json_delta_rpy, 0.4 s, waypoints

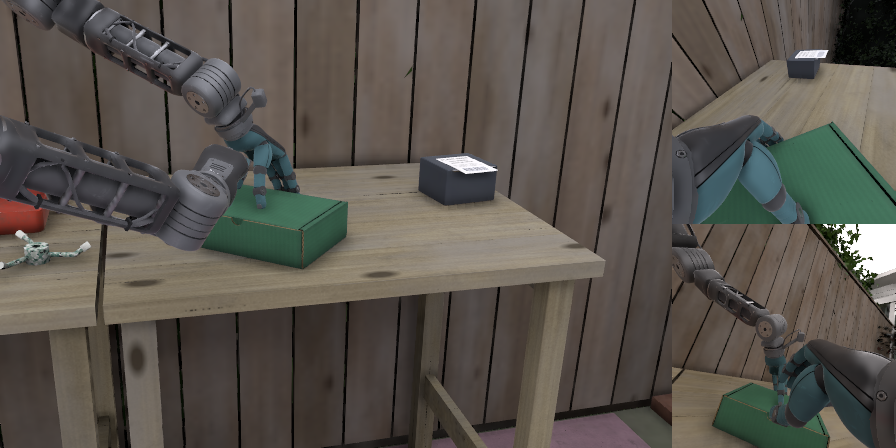R 316 -221 134, 46 62 -64, 67 24 71, 35, tips 15 22 124, 21 72 125, 4 72 125, -12 72 121. L 505 -146 66, -4 -37 -93, -93 -33 17, 96, tips 15 10 123, 21 -106 124, 4 -106 125, -12 -107 122. Base. Camera -288 -1058 458, 67 65 -34, 70 -71 3

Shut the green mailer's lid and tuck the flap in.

{"right": {"position": {"x": -0.9, "y": -0.1, "z": -0.2}, "grip": 0.37, "thumb": {"thumb_x": 0.1, "thumb_y": 0.0, "thumb_z": 0.0}, "index": {"index_x": 0.0, "index_y": 0.4, "index_z": 0.0}, "middle": {"middle_x": 0.0, "middle_y": -0.1, "middle_z": 0.0}, "ring": {"ring_x": 0.0, "ring_y": 0.1, "ring_z": 0.0}}, "left": {"position": {"x": -1.0, "y": 0.8, "z": -2.5}, "rotation": {"roll": 0.5, "pitch": -0.9, "yaw": 0.2}, "thumb": {"thumb_x": -1.8, "thumb_y": -2.5, "thumb_z": 0.2}, "index": {"index_x": -0.1, "index_y": -0.3, "index_z": 0.3}, "middle": {"middle_x": 0.1, "middle_y": 0.6, "middle_z": 0.5}, "ring": {"ring_x": 0.0, "ring_y": 0.7, "ring_z": 0.1}}}
